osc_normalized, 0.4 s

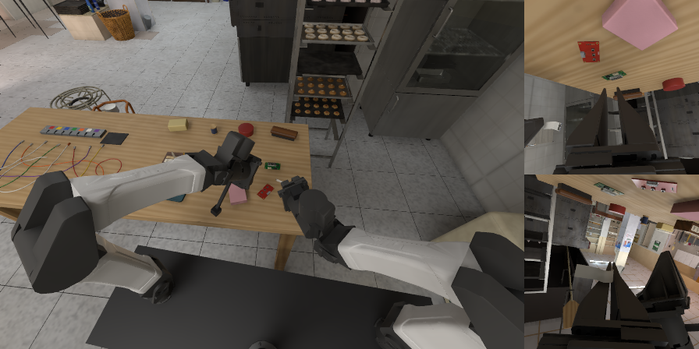R 381 -4 124, 87 46 -18, -49 86 -17, 1. L 394 119 103, 63 -24 -73, 38 93 2, 13. Camera 27 12 648, 59 10 -80, 16 -99 0

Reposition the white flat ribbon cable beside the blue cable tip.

[0.034, 0.025, -0.152, 0.095, 0.370, -0.269, 1.00, 0.000, 0.000, 0.000, -0.002, 0.001, 0.003, 0.64]
